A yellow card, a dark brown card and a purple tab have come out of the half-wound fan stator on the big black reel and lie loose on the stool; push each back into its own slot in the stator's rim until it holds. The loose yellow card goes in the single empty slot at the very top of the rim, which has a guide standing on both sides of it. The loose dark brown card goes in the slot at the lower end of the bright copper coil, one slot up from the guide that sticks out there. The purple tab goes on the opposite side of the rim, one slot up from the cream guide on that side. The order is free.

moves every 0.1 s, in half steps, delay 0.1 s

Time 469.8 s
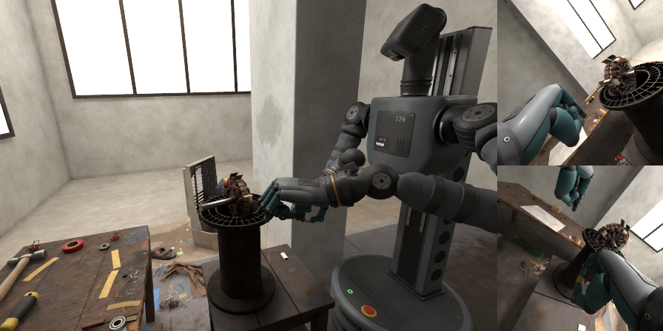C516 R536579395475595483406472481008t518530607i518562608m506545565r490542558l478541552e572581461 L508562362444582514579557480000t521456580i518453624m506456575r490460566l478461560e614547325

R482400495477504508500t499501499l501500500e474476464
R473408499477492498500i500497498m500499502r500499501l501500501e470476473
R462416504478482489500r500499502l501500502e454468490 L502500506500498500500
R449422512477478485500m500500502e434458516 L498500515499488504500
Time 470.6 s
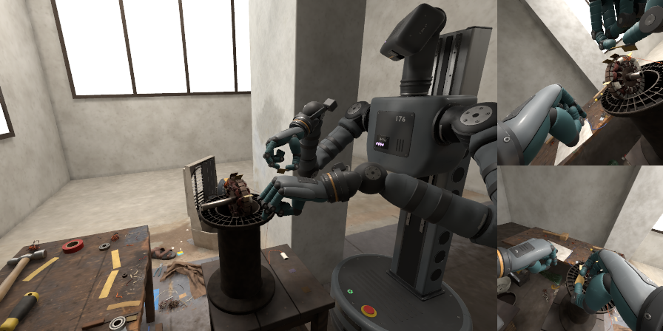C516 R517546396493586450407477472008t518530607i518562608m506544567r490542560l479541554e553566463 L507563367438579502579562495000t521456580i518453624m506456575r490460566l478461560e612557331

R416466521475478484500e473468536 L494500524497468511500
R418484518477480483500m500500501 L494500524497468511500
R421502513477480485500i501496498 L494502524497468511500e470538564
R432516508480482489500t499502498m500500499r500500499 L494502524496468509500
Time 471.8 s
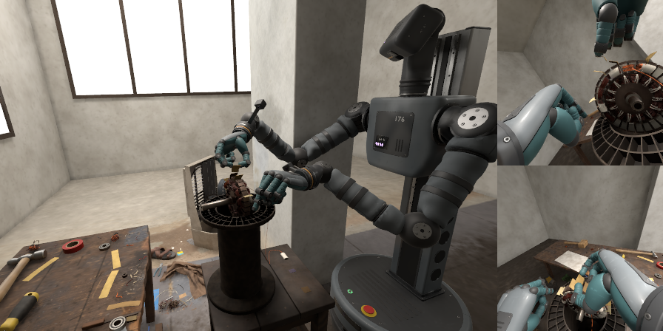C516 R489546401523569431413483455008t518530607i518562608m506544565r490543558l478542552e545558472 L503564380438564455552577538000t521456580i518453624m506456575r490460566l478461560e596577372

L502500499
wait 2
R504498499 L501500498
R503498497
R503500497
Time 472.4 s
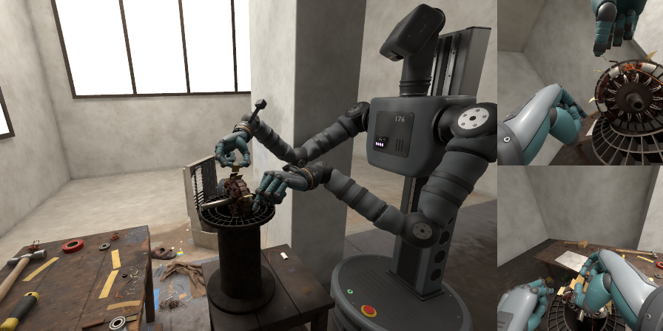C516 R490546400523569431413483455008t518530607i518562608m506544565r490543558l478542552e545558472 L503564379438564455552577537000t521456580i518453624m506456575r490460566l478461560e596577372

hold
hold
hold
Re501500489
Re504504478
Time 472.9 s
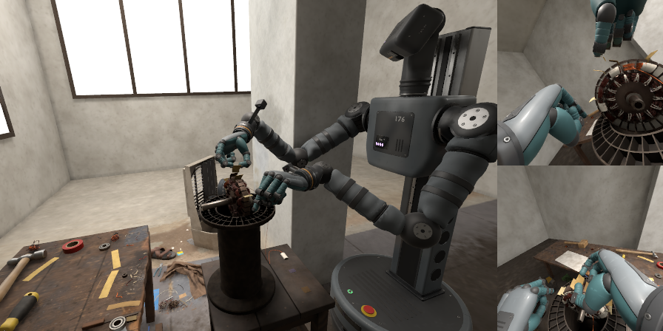C516 R490546400523569431412483455008t518530607i518562608m506544565r490543558l478542552e546558471 L503564379438564455552577537000t521456580i518453624m506456575r490460566l478461560e596577372

Re506506469
hold
hold
hold
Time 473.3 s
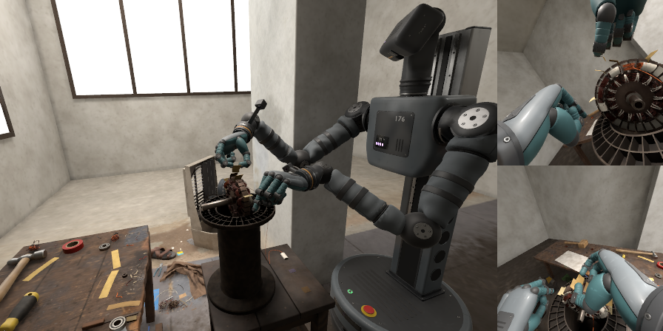C516 R490546400523569431412483455008t518530607i518562608m506544565r490543558l478542552e547559467 L503564379438564455552577537000t521456580i518453624m506456575r490460566l478461560e596577372

R502500499507496502500
R501504498516494504500e484478511
R503504495518494505500
R501504498516494506500
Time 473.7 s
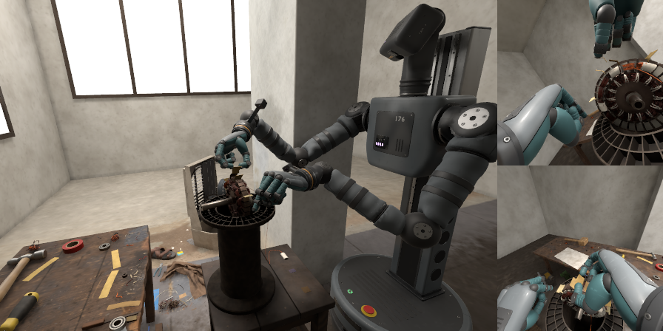C516 R490547400523574437414485451008t518530607i518562608m506544565r490543558l478542552e545557468 L503564379438564455552577537000t521456580i518453624m506456575r490460566l478461560e596577372

R501506498509496504500
R502508499
R502506499
hold
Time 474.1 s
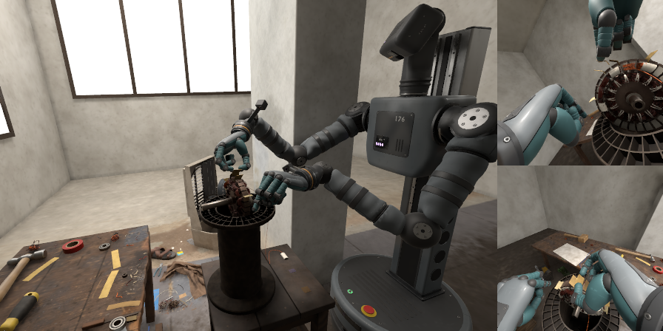C516 R490549400523578442416486448008t518530607i518562608m506544565r490543558l478542552e544555468 L503564379438564455552577537000t521456580i518453624m506456575r490460566l478461560e596577372

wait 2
R504498499
R504496499
R502500499
R502502499
hold
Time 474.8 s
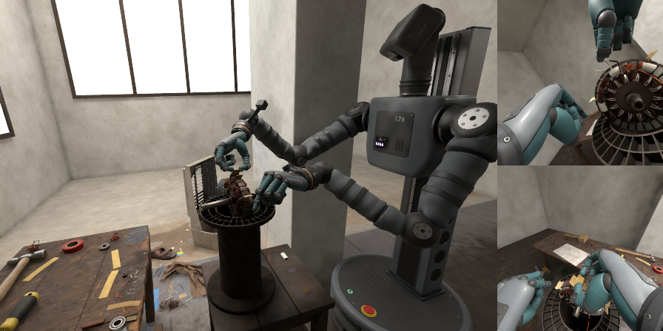C516 R490549400523578442416486448008t518530607i518562608m506544565r490543558l478542552e544555468 L503564379438564455552577537000t521456580i518453624m506456575r490460566l478461560e596577372

R502500499
hold
hold
R502500499t499501499i500496498
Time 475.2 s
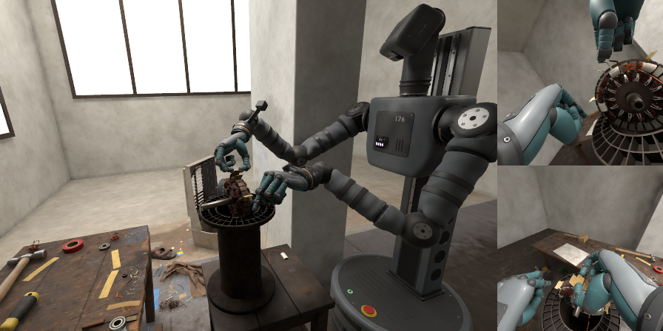C516 R490549400523578442416486448008t518530607i518562608m506544565r490543558l478542552e544556468 L503564379438564455552577537000t521456580i518453624m506456575r490460566l478461560e596577372

Ri500497498m500500501r500499501l501499501
R502502499m500500502
R502504499m500500503r500499502l501499502
R502504499
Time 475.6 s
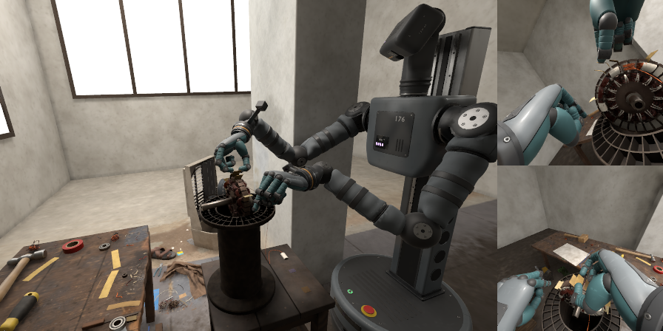C516 R490550400523578442416486448008t518530607i518562607m506544566r490542559l479541553e544556468 L503564379438564455552577537000t521456580i518453624m506456575r490460566l478461560e596577372

R502504499
hold
hold
hold
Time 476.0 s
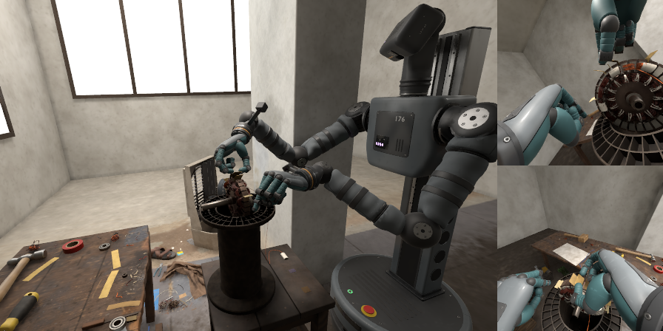C516 R490551400523578442416486448008t518530607i518562607m506544568r490541560l479540555e544556468 L503564379438564455552577537000t521456580i518453624m506456575r490460566l478461560e596577372

R502502499
Ri501496499
R502504499t499502499m500500499r500500499l500500499
Ri501496498
R502504499m500500498r500501498
Ri500497498
Rt500501500i500499500m500500501r500500501
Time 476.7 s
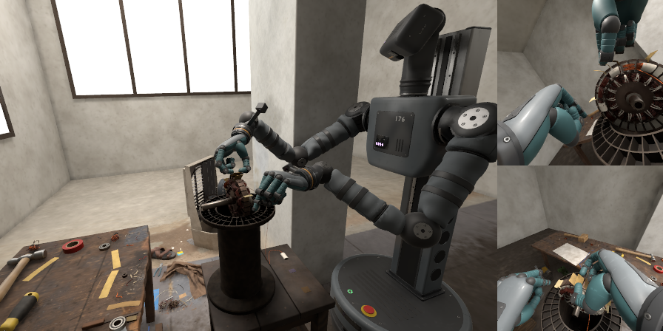C516 R490551400523578442416486448008t518530607i518562607m506544566r490542559l478540554e545556469 L503564379438564455552577537000t521456580i518453624m506456575r490460566l478461560e596577372

Rt500499500i500501500r500499501
Rt500498500m500500501
Rt500497500i500502500
Rt500496500i500503500
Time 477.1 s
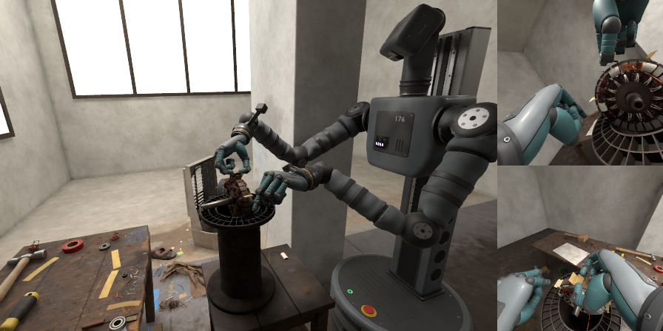C516 R490551400523578442416486448008t518530606i518562607m506544567r490541560l478540554e545556469 L503564379438564455552577537000t521456580i518453624m506456575r490460566l478461560e596577372

Rt499493502i499507500m500500501r500500501l500500501
Rt498492502m500499504r500499503l500500502
Rt499497500m500499505r500499505
Rm500500505l500500502
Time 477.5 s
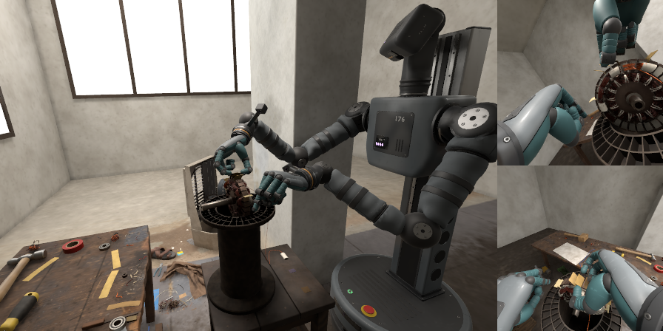C516 R490551400523578442416486448018t517523608i517569607m506544569r490541561l478540555e545557469 L503564379438564455552577537000t521456580i518453624m506456575r490460566l478461560e596577372

Rt500502499
Rm500500502r500500502l500500502
hold
Rl500500502
hold
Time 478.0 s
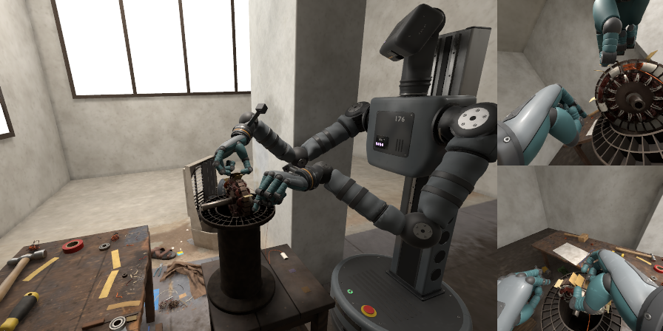C516 R490551400523578442416486448018t517524607i517570607m506543574r490540566l478540558e545557469 L503564379438564455552577537000t521456580i518453624m506456575r490460566l478461560e596577372

L503498497500502500500
R502492501l501499501 L507498486501514496500
R501486504 L511496472502526491500
R500478506 L512494470502532491500e530490428
R500472506t500498499i500502500 L512494470502532491500e529482424
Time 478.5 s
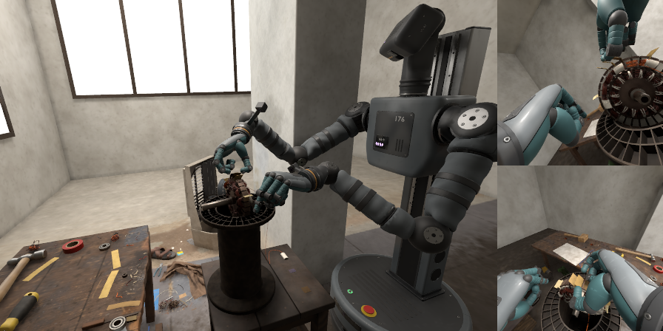C516 R490550400523578442416486448017t517524607i517570607m506543574r490540566l479539559e544556469 L504564376436567462558574532000t521456580i518453624m506456575r490460566l478461560e599577365

R505462503t500498500 L512494470502532491500
R514454498t500498500 L512494470504532491500
R540458487500498506500 L511494470503532489500
R565470478499494513500 L511494472501532489500
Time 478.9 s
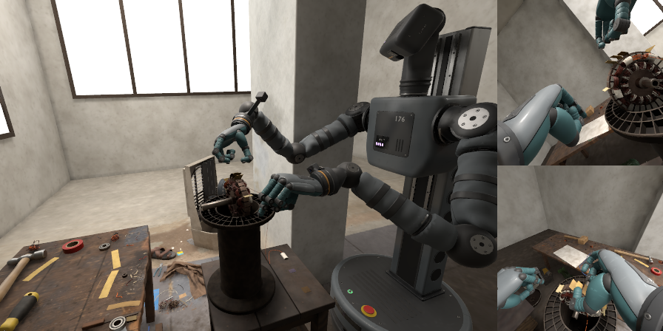C516 R490542401523578442416486448020t517522606i517572607m506543574r490540566l479539559e542552468 L506563370433572480570570517000t521456580i518453624m506456575r490460566l478461560e606572349

R583488471498492517500 L511494472502532491500
R592502465496492522500 L511494472504532491500
R590516459496490524500e529544509 L511496470503532489500
R587530456496488524500e528538517 L511496472501532489500
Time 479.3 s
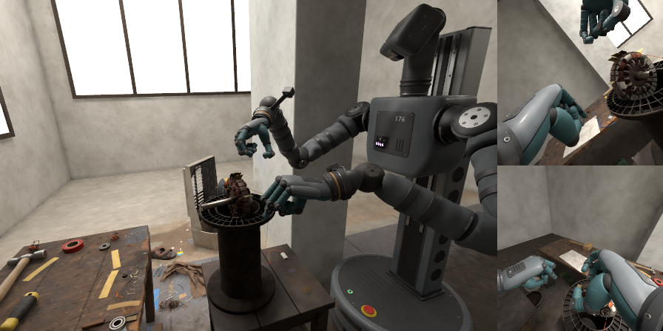C516 R507539394515580441421474445020t517522606i517572607m506543574r490540566l479539559e546559468 L508562365436577497577564500000t521456580i518453624m506456575r490460566l478461560e613562334

R583542455496490524500e534544511 L510496475503532489500
R581548455496490524500e544550501 L510496475504530491500
R575554457496490524500 L505494482503518495500
R569564463498492521500e547542514 L503496495
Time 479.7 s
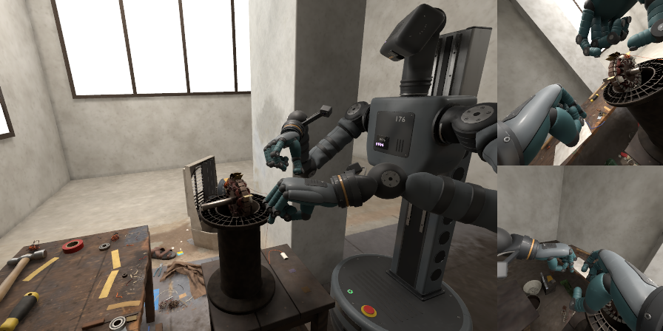C516 R525547384505580440431459440020t517522606i517572607m506543574r490540566l479539559e554569470 L510561359443582512580558482000t521456580i518453624m506456575r490460566l478461560e618546324

R558576478500500508500e544536523
R547586491504508493500e553538519
R534594503506514484500e560538515
R520596513505516482500
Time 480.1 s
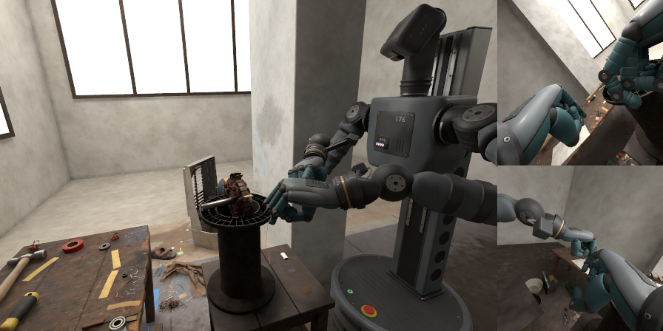C516 R538564378500581441434455439020t517522606i517572607m506543574r490540566l479539559e565578473 L510561358444582514579557480000t521456580i518453624m506456575r490460566l478461560e618544323

R509598525507516481500
R503596532507516481500
R496594538507518481500
R492594539507518481500
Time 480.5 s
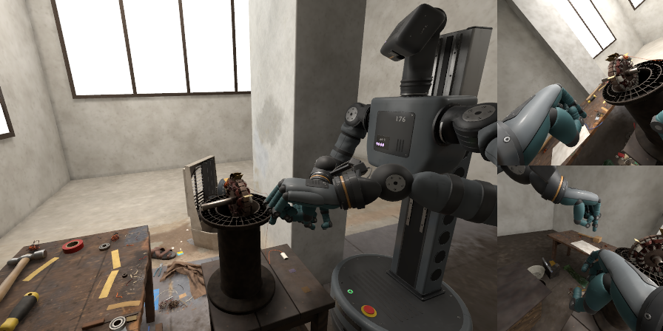C516 R541588384505583445420470448020t517522606i517572607m506543574r490540566l479539559e581585481 L510561358444582514580557480000t521456580i518453624m506456575r490460566l478461560e618544323

R492594538508516483500
R493594535508516483500
R494594533507516481500
R495592528507516481500
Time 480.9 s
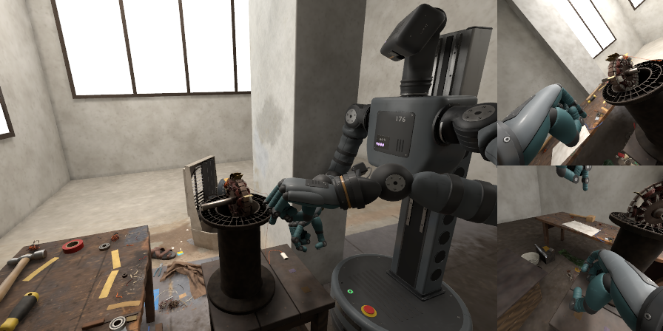C516 R539607391509585449412482456020t517522606i517572607m506543574r490540566l479539559e587586485 L510561358444582514580557480000t521456580i518453624m506456575r490460566l478461560e618544323

R495586520506516484500
R497580513505514486500
R498568509506510490500
R499556504504508493500
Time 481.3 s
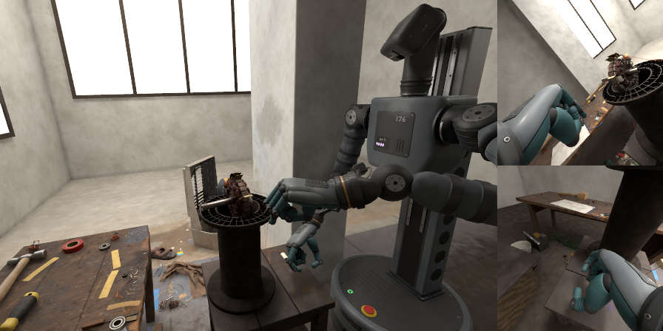C516 R538627395514586451406496466020t517522606i517572607m506543574r490540566l479539559e592587484 L510561358444582514580557480000t521456580i518453624m506456575r490460566l478461560e618544323

R499542502
R500530500
R500516500500500500500
hold
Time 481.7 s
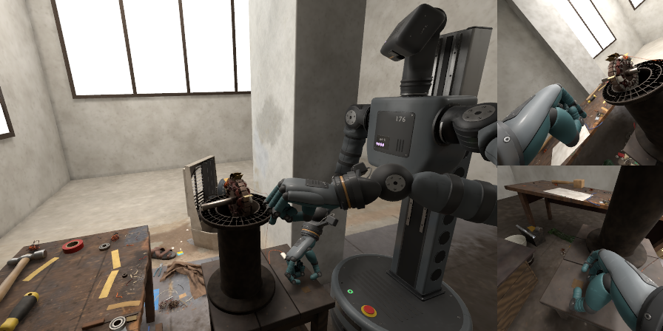C516 R538637396516586452405500469020t517522606i517572607m506543574r490540566l479539559e593588481 L510561358444582514580557480000t521456580i518453624m506456575r490460566l478461560e618544323

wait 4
R501500502 L501498504
hold
hold
hold
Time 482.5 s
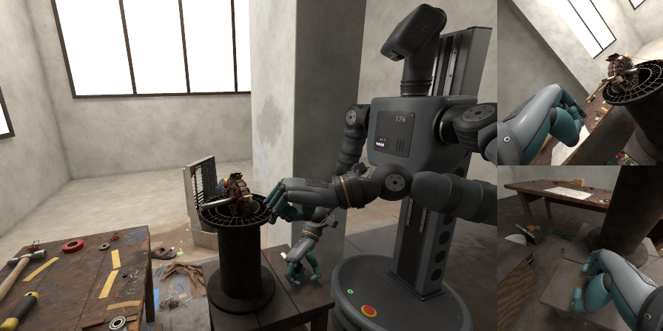C516 R538638396516586452405500469020t517522606i517572607m506543574r490540566l479539559e593588481 L510561358444582514580557480000t521456580i518453624m506456575r490460566l478461560e618544323

R499508502
R499518502
R501520502500502500500
R501516502
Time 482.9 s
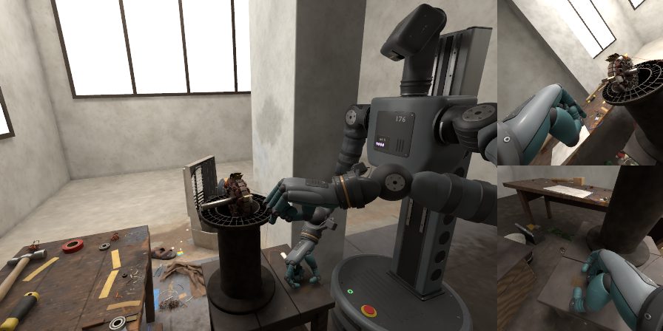C516 R538640396516587452405500469020t517522606i517572607m506543574r490540566l479539559e593588481 L510561358444582514580557480000t521456580i518453624m506456575r490460566l478461560e618544323

R501512502
R500510500
hold
Ri499501500
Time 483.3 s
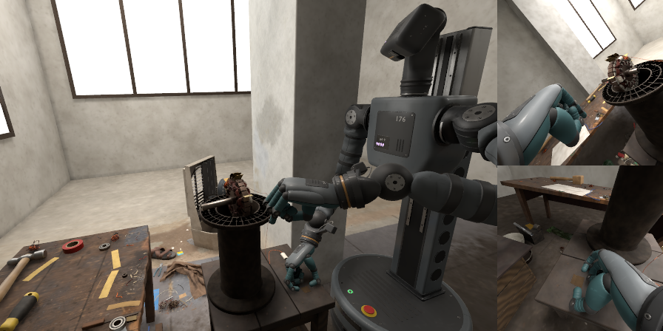C516 R538643396515586452405500470021t517522606i517572607m506543574r490540566l479539559e593588480 L511561358444582514580557480000t521456580i518453624m506456575r490460566l478461560e618544323

R502504501t500502500i500498500
Rt500505500i500496500
L501498502
Ri501496501
Ri500496501
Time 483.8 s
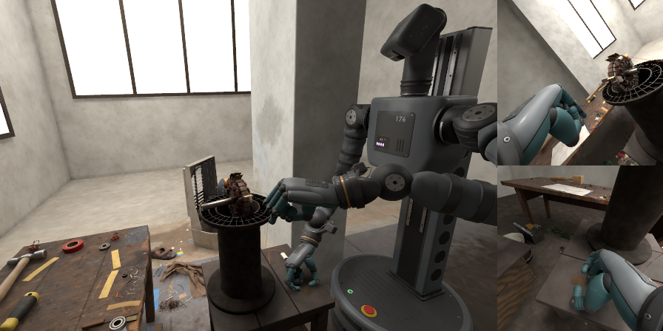C516 R538643396515586452405500470015t518526606i517568607m506543574r490540566l479539559e593588480 L510561358444582514580557480000t521456580i518453624m506456575r490460566l478461560e618544323

Rt499502501i500496501
Rt500502500i500495500
Rt500503500i501495500
Rt500504500i501495500
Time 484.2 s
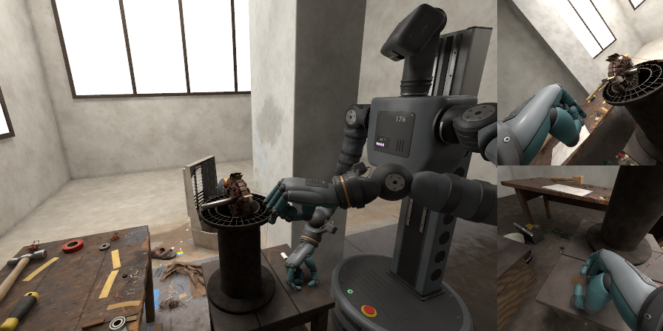C516 R538642396515586452405500470010t518528606i518563608m506543574r490540566l479539559e593588480 L510561358444582514580557480000t521456580i518453624m506456575r490460566l478461560e618544323

Ri501495500
Rt500501499i500498499
Rt500503498i500497497m500500497r500500497l500500498
hold
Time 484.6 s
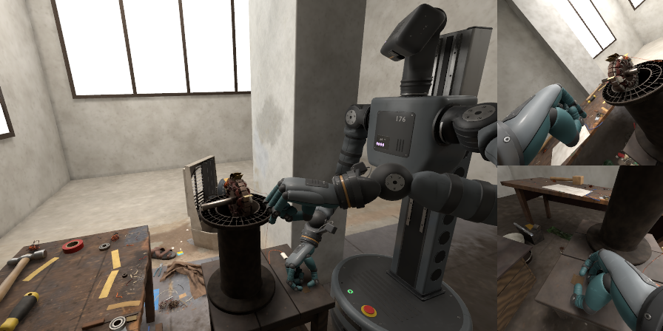C516 R538642396515586452405500470009t518529607i518562608m506543574r490540566l479539559e593588480 L510561358444582514580557480000t521456580i518453624m506456575r490460566l478461560e618544323

Rt500504498i501495498m500500497r500500497l501500497
Rm500500497r500500497
Rm500500497r500500497l501501498
Rm500500497r500500497l500500498
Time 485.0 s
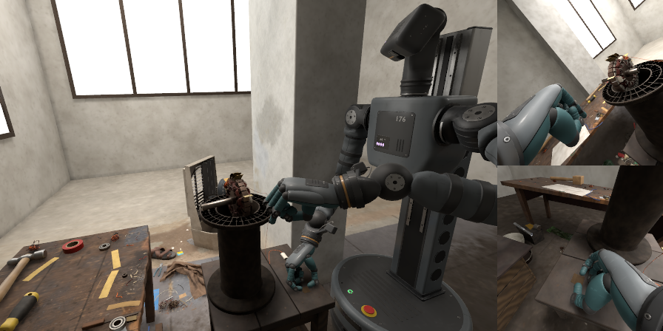C516 R538643396515586452405500470008t519530607i518563608m506543570r490540562l479539556e593588480 L510561358444582514580557480000t521456580i518453624m506456575r490460566l478461560e618544323

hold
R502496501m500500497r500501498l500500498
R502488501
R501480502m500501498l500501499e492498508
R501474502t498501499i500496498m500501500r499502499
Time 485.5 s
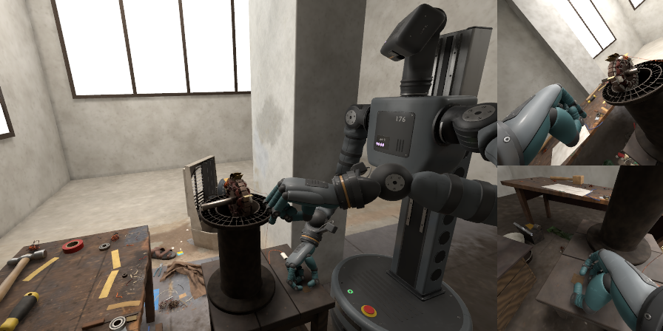C516 R538642396515587452405500470008t519530606i518563608m506543566r491541559l479540553e593588480 L510561358444582514580557480000t521456580i518453624m506456575r490460566l478461560e618544323

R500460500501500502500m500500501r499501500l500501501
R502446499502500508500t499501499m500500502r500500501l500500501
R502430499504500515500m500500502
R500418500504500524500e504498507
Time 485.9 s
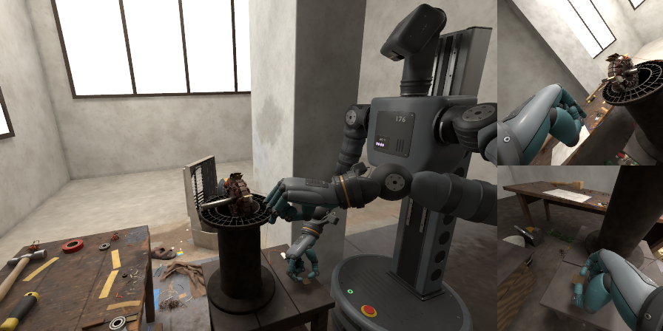C516 R538633396513587453405498470009t518530607i518563608m506544566r490542559l478541554e593588482 L510561358444582514580557480000t521456580i518453624m506456575r490460566l478461560e618544323

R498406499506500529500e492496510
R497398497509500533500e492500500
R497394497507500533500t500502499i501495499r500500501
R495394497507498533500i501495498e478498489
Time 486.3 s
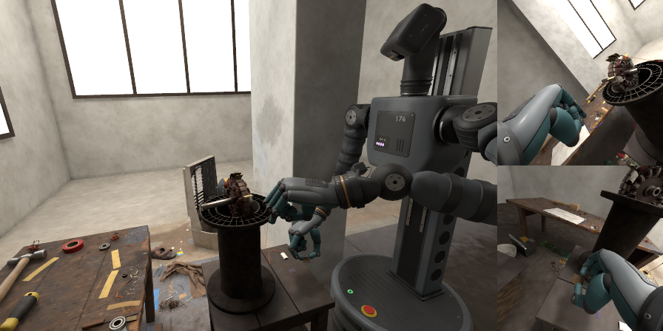C516 R537613396494590458407479470009t518530607i518563608m506544567r490541559l478540554e594588483 L510561358444582514580557480000t521456580i518453624m506456575r490460566l478461560e618544323

R495396495507498533500t500503498i501494498m500500499r499501499e459494488
R493398498507500533500i501495498l500500499e461494479
R488398501509500533500e451490478
R482398503509500535500t499502499i500496498l501500500e437484482
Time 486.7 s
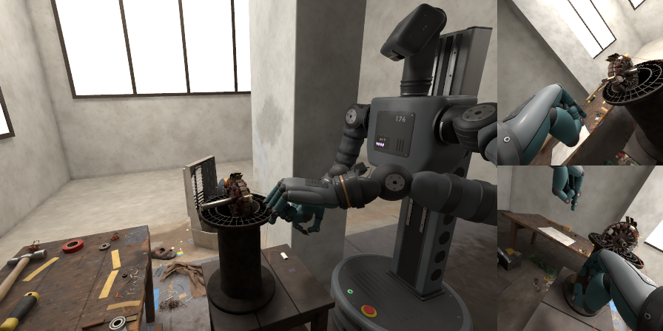C516 R534589395471588463415458468009t518530607i518562609m506544567r490542559l478540554e588587480 L510561358444582514580557480000t521456580i518453624m506456575r490460566l478461560e618544323

R475400509507500535500m500500501r500500501e440480483
R468406513508502531500l501500501e445480482
R461418515516504521500e434470470
R457430516523508508500e415454463 L502500506
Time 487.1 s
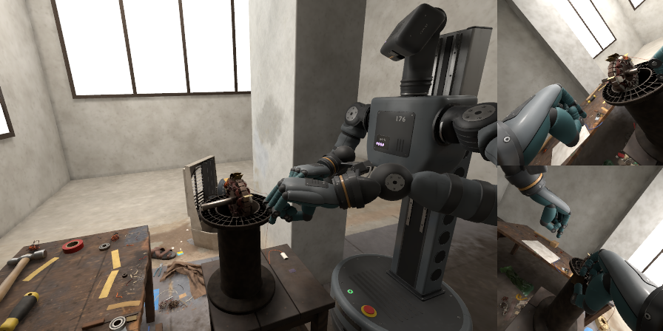C516 R528567397449580469428440465009t518530607i518562609m506544567r490542560l479540554e575583475 L510561358444582514580557480000t521456580i518453624m506456575r490460566l478461560e618544323

R455444518527510501500e420448457 L502506522499488502500
R454454521530512496500e436450455 L500508539498476507500
R451460524531514492500e447448456 L500506548499470511500
R447464525531514492500 L501504549497468511500
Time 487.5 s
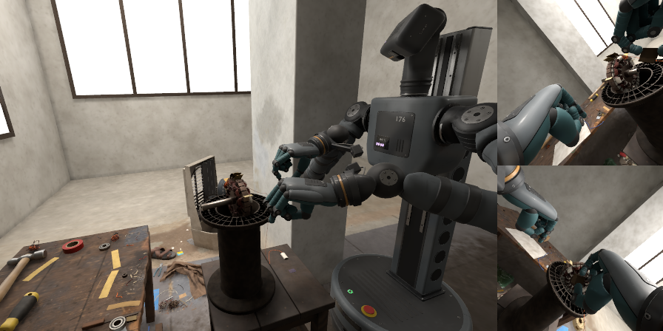C516 R517554401445583489427446458009t517530607i518562609m506544567r490542560l479540554e558572466 L510562362442581508580559487000t521456580i518453624m506456575r490460566l478461560e617551326

R443468526533514491500 L501506549497466511500
R439472527533514493500t500502498i501495498 L499506548497466511500
R436478526531514494500 L499506548497466511500
R436484526531514494500t500503498i501494497m500500499r500500499 L501508549497466511500
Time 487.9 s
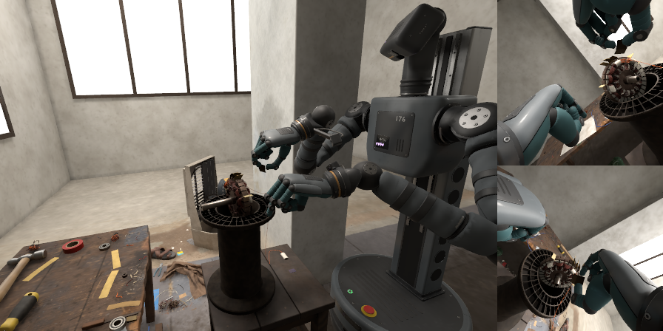C516 R503547409452586520418465455009t518530607i518562609m506544567r490542560l479540554e547557458 L510564373435575490575566508000t521456580i518453624m506456575r490460566l478461560e609571345

R434492524533514493500l500500499 L501508549496466509500
R433502520533514493500m500500498r500500498 L499508550496466509500
R436512517529512494500l500501498 L499506550497468511500
R445518513528510495500m500500498 L499506548497468511500
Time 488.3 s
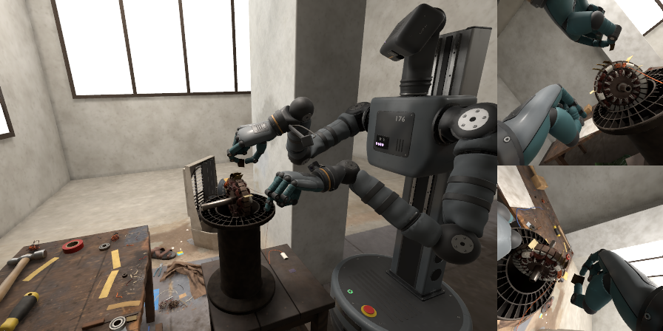C516 R488546415462580546411482458009t518530607i518562609m506544566r490542559l478540553e542547455 L510566384434570472565571526000t521456580i518453624m506456575r490460566l478461560e603579366

R466522503520508497500 L498506546496468509500
R488526493512506499500 L499506544496470509500e465492563
R500518492506502500500i501495498 L502502529498480507500e473490532
Rt500502498i501496498m500500501l500500501
